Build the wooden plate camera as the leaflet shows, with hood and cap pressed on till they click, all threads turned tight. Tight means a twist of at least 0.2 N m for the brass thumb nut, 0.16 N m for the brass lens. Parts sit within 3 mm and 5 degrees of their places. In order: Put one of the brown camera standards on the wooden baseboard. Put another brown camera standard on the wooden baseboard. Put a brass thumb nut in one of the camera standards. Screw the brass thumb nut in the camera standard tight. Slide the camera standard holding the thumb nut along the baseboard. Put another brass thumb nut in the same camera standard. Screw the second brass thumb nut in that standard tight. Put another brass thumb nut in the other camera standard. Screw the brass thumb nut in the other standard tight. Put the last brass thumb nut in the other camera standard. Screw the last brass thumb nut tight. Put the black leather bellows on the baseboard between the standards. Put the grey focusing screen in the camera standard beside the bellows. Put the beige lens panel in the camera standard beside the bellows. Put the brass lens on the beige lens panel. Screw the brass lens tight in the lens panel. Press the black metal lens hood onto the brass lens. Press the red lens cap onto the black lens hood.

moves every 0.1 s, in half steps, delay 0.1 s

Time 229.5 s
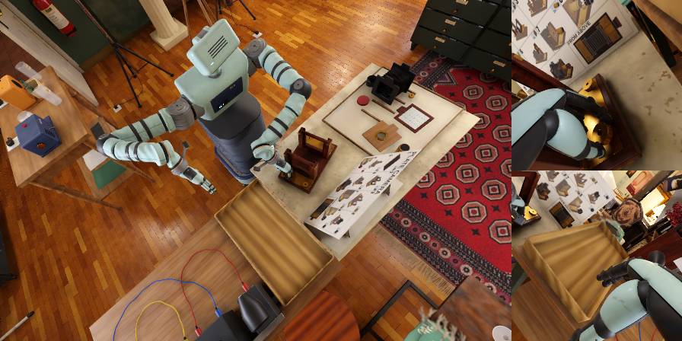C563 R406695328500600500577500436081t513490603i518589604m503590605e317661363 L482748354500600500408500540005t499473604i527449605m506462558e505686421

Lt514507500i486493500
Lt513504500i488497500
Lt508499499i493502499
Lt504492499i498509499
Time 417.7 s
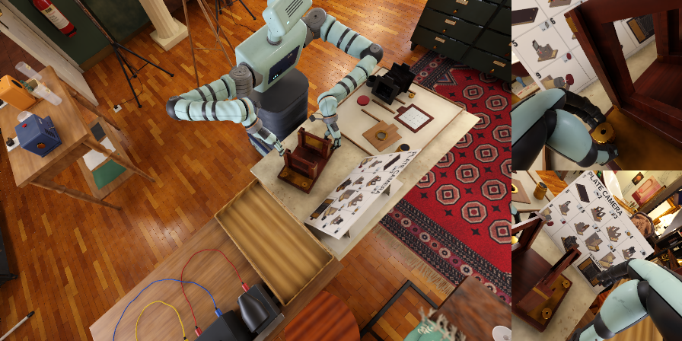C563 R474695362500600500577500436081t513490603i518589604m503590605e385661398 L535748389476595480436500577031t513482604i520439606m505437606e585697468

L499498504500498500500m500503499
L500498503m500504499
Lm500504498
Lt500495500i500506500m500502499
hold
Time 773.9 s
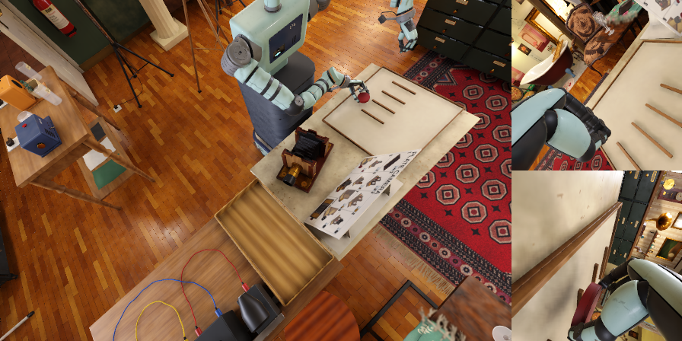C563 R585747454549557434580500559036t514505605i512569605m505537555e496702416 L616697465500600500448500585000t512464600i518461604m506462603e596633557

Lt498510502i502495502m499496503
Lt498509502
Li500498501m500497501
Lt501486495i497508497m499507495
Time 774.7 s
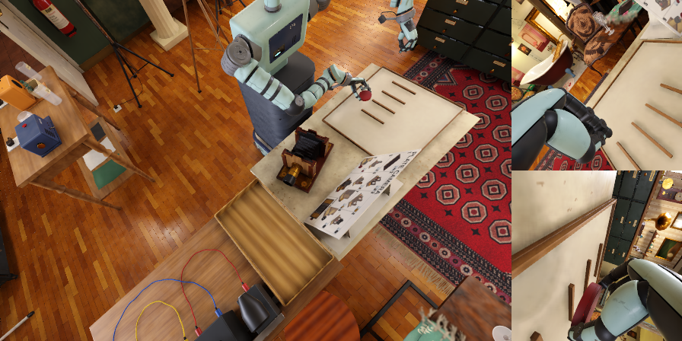C563 R586742452550556434580500560036t514505605i512569605m505537555e497700415 L616697465500600500448500585000t512462598i518463604m504462603e596633557

R520400473e519452472 Lt500493496i500505498m499505497
R522396471e518450473 Lt499500499i502502500m498501500
R520396473e518448476 Lt497507501i503498501m498497502
R517398470500502500500e517448478 Lt497511502i501495501m499495503
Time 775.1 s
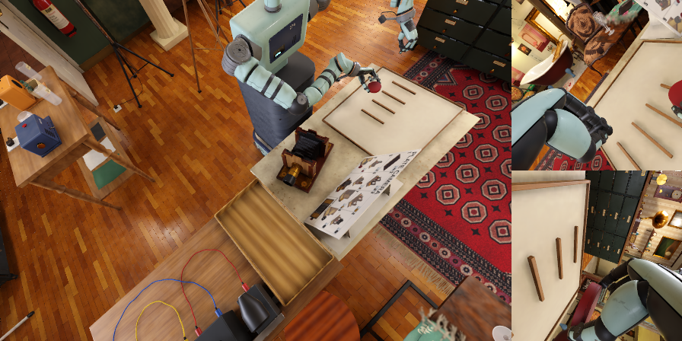C563 R591724447550556434580500560036t514505605i512569605m505537555e501690408 L616697465500600500448500585000t513463599i520461604m506463603e596633557

R509400462503504502500
R497404450508508506500 Lt498506502i500498501m500498502
R477418440512514511500 Lt501486496i498506498m499507496
R457438430516520515500 Lt504471486i495513493m498515489
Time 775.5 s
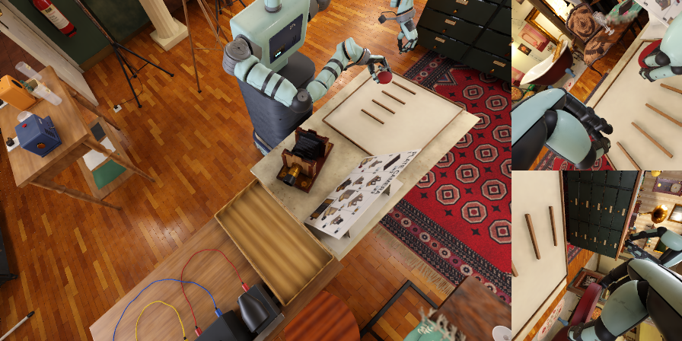C563 R594703440547558434581500558036t514505605i512569605m505537555e503679402 L616697465500600500448500585001t511472600i521460605m504458606e596633557

R442460427521524516500e470486457 Lt506467481i494517490m499517487
R436480429522526517500e462494457 Lt504477487i496511493m500512491
R431492428522526517500 Lt502486492i498509496m498509494
R431496428524526515500 Lt500493496i500505498m499506497
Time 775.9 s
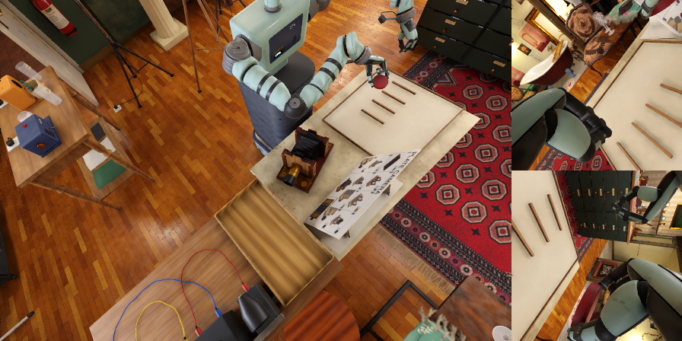C563 R582691423528573438590503544036t514505605i512569605m505537555e497676392 L616697465500600500448500585000t513461598i518462604m505463603e596633557

R430498430524526515500 Lt499500498i501502499m498502499
R430498430524526515500 Lt498506501i503499501m498497502
R430498430525526514500 Lt497510502i502494502m499495503
R430498430526526512500
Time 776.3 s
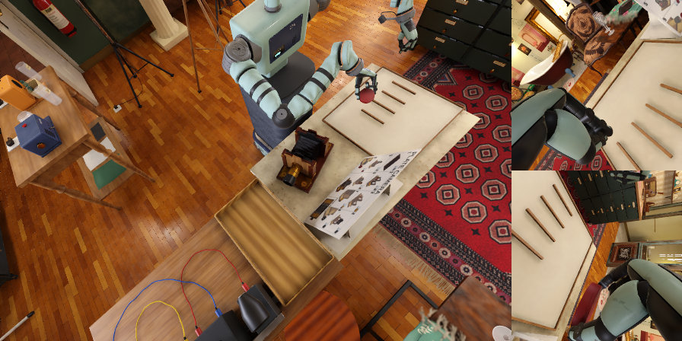C563 R567691407509585449596507527036t514505605i512569605m505537555e485676383 L616697465500600500448500585000t512465598i520462604m504463603e596633557

R428498429527526510500
R428498426527526510500 Lt501487495i498506498m500507496
R430500427527526510500 Lt504471486i495514493m499515490
R428500429528526509500 Lt506467481i494516490m499517487
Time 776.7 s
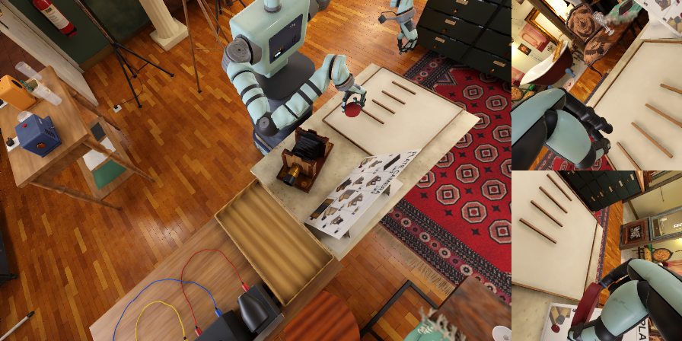C563 R554691394496593464599510513036t514505605i512569605m505537555e470674374 L616697465500600500448500585001t510473601i521459605m504459606e596633557

R428498429528526506500e429500482 Lt504476487i497511493m499513490
R428498429528526506500 Lt502483491i499507496m498510493
R428500429529526504500 Lt501491494i501503499m499506496
R428498429528524503500 Lt500498498i503500501m498503499
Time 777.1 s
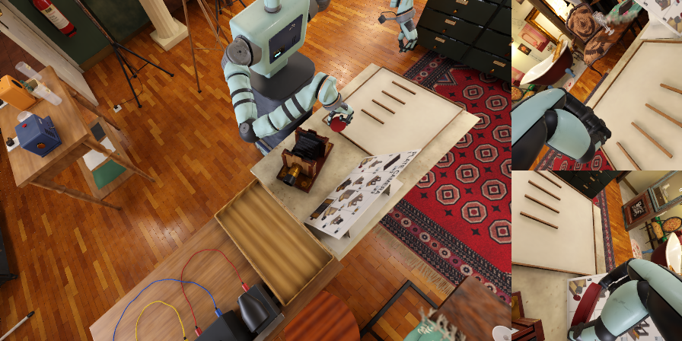C563 R537691377485598490599515495036t514505605i512569605m505537555e454673369 L616697465500600500448500585000t511464599i517463603m505462603e596633557

R427498428526524502500 Lt500506501i504496502m498499501
R428498429527524500500e440498503 Lt499509502i502494502m498497502
R428498429528524499500e446500505 Lm500497502
R427500430527526498500e451496506 Lt500497499i499502499m500502498
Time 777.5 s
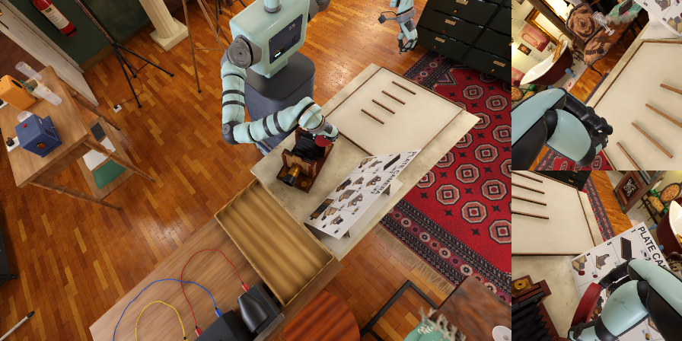C563 R521691361484598514596519480036t514505605i512569605m505537555e439671369 L615697465500600500448500585000t511468599i521459605m504460605e596633557

R427500430527524498500e455494506 Lt503479492i497510496m499511493
R427498430527524498500e462492507 Lt506467482i495516491m499517488
R426500429526524495500e471494506 Lt505474486i496510494m498513491
R426502432525524494500e476496505 Lt503482491i497505497m497509494
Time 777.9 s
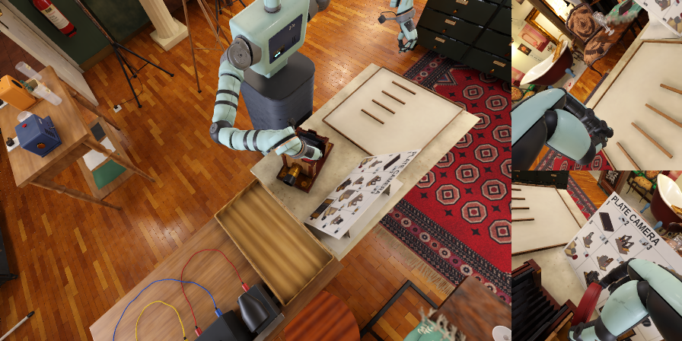C563 R506691346491592537592522467036t514505605i512569605m505537555e428670370 L615697465500600500448500585000t512465599i519465603m506462603e596633557

R429516434525524494500 Lt502490495i500503499m499506497
R432536437523522492500 Lt501497498i502500500m498502499
R444562451518518493500 Lt500505500i503497501m498498501
R464586471511512496500 Lt499509502i502494502m498497502
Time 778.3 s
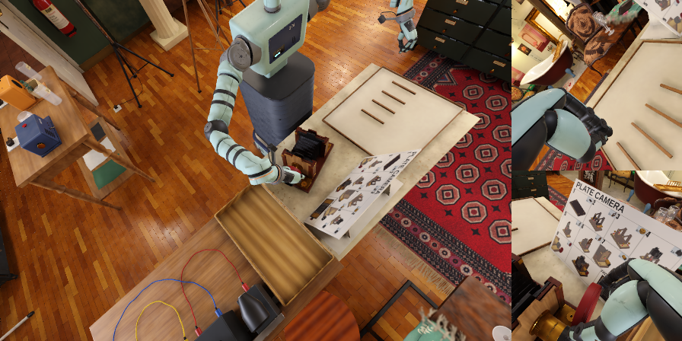C563 R493694333503584554587525457036t514505605i512569605m505537555e423670371 L615697465500600500448500585000t512464599i520462604m506461604e596633557

R484600488506506499500 Lm500497502
R495604496
R496598505 Lt502486495i498506498m500508495
R493586512 Lt505471486i495514493m499515490
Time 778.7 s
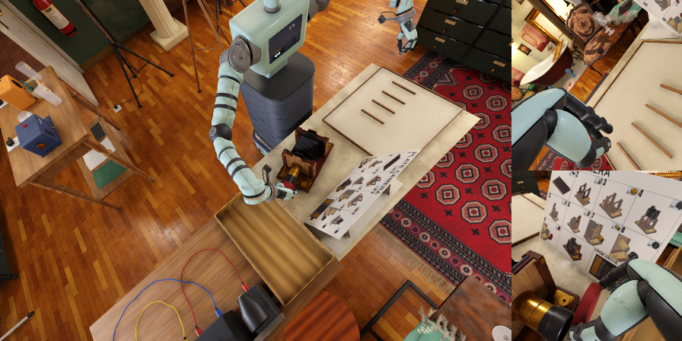C563 R486716327510579561584526452036t514505605i512569605m505537555e425680373 L615696465501600500448500585001t511472601i521459605m504458606e596633557

R487562520 Lt506467480i494517490m499517487
R480536530 Lt504477487i496512493m499512492
R482516527 Lt502485492i499510495m499508495
Lt501492495i500506497m499505497
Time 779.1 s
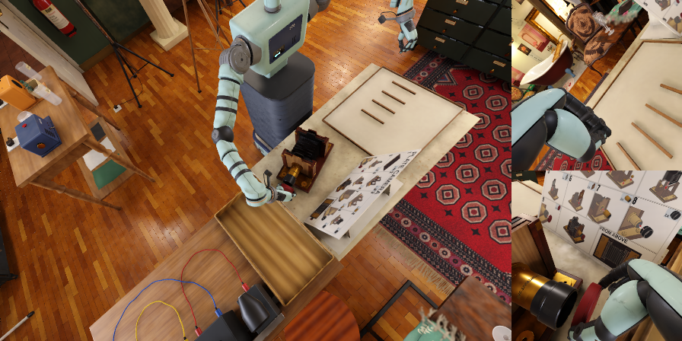C563 R484731331509580560584526452036t514505605i512569605m505537555e422687377 L615697465500600500448500585000t513462599i518461604m505463602e596633557

Lt500499498i502503499m499501500
Lt499506501i504499501m499497502
Lt498510502i502496502m499495503
hold
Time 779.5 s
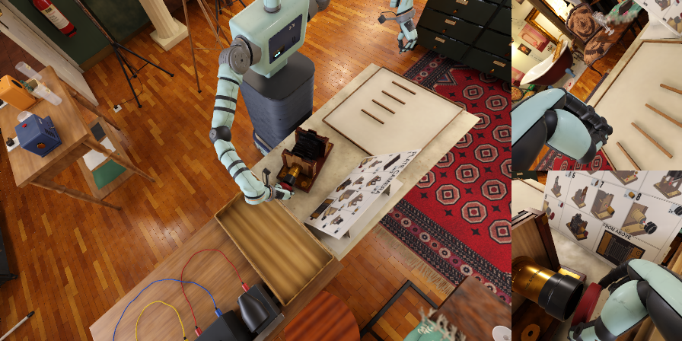C563 R483732332509580560584526452036t514505605i512569605m505537555e421688378 L615697465500600500448500585000t513464599i521460605m504463603e596633557

Li500499500
R499496504 Lt501487495i497508497m499507496
Lt504471486i495515493m498515490
Lt505467481i494516490m499517487
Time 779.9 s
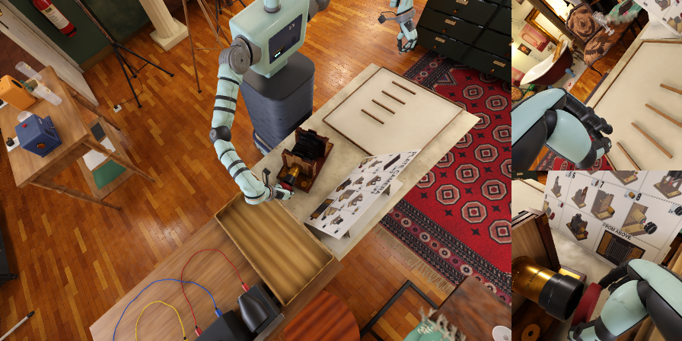C563 R483732332509580560584526452036t514505605i512569605m505537555e420688378 L615696465501600500448500585001t512473601i521459605m504459605e596633557

Lt504477487i496512493m499511492
Lt502484492i498509495m498508495
Lt501492496i499505498m499505498
R502496507500498500500 Lt499499499i501502500m498501500
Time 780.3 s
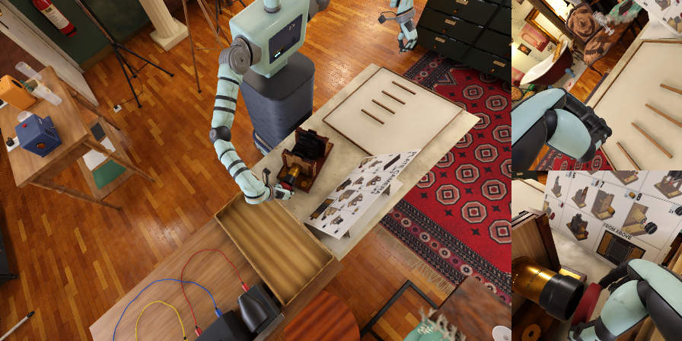C563 R483732332509580560584526452036t514505605i512569605m505537555e420688378 L615697465500600500448500585000t513463599i519462604m505463603e596633557

R504498511 Lt498506501i502498501m498497502
R503498512501498498500 Lt497510502i502496501m499495502
R504498511 Li501496501
R504498511 Lt499503500i500499500m500499500
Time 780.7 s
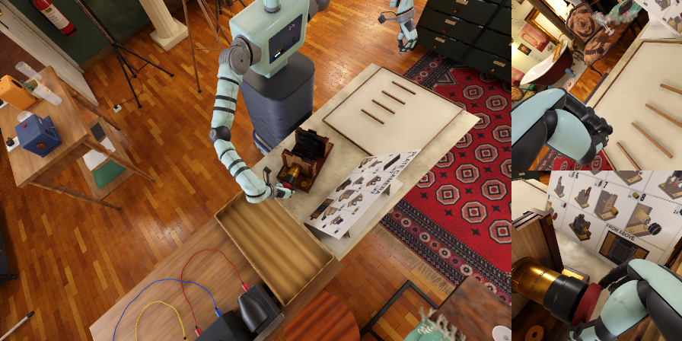C563 R484732334509579560585526453036t514505605i512569605m505537555e420688378 L615697465500600500448500585000t512467600i521460605m504461604e596633557

R504496511 Lt502483494i497508497m500509495
R504496511 Lt505469484i495514492m498516489
R504496511 Lt505469482i495514491m498515488
R504496511 Lt504477487i497510494m497512492
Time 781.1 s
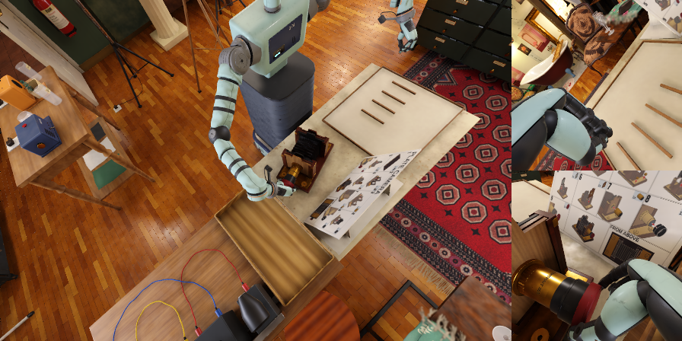C563 R485732336509579560585526454036t514505605i512569605m505537555e419689379 L615697465501600500448500585000t512465599i519464603m505462603e596633557

R504496511 Lt502484491i498506497m498508495
R506498512 Lt501492495i501503499m498505497
R506498515 Lt500499499i502500501m498501500
R508498516 Lt499507502i503496502m499498502
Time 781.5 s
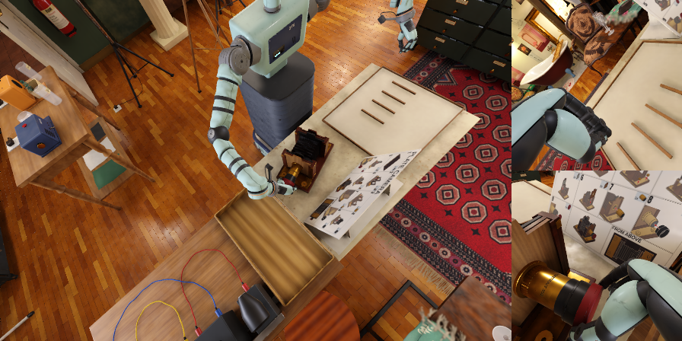C563 R486732337509579560584526453036t512505605i511569605m505537555e418689379 L615696465501600500448500585000t512464599i519462604m504462603e596633557

Lt499511503i501495502m502496503
Lt499509502m501497502
Lt500501500i500499500m501500499
Lt502482493i497509496m500509494
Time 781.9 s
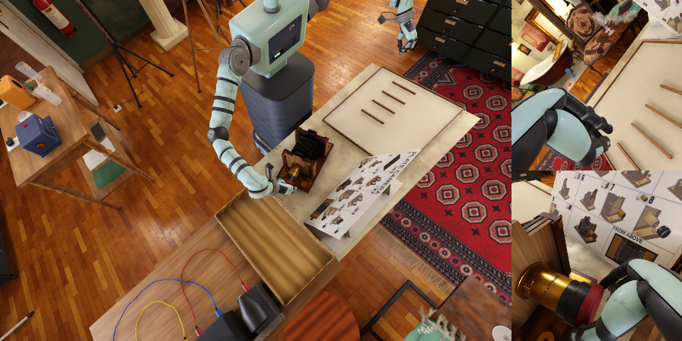C563 R486732337509579560584526453036t511505605i511569605m505537555e418689379 L615696465501600500448500585001t511472601i521458606m504459606e596633557

Rt504525498i504477496 Lt505468484i494516492m498516489
Rt502510500i502490499 Lt505469482i494516491m498515489
Rt500499500i500501500 Lt504477487i496510495m497512492
Ri500501500 Lt502484491i498507496m497509494
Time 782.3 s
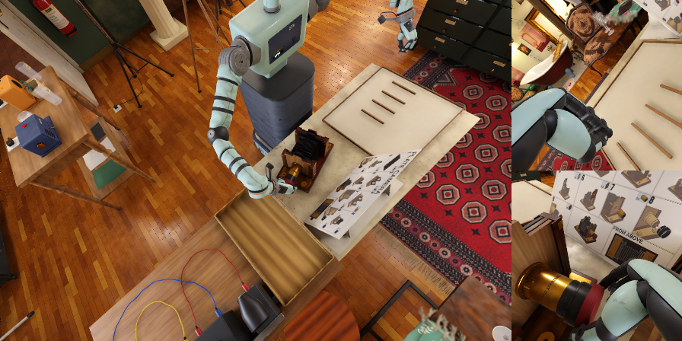C563 R486732338509579560584526453036t511504605i511569605m505537555e418689379 L615696465501600500448500585000t512464599i519464603m506462603e596633557

Rt501499500i500501500 Lt501492495i500503498m498505497
Rt501498500i500502500 Lt500499498i502500500m498501499
R500498503t501496500i500505500 Lt500507501i504497501m499498501
Rt501494500i501509500m500500502 Lt499510502i502495502m502496502
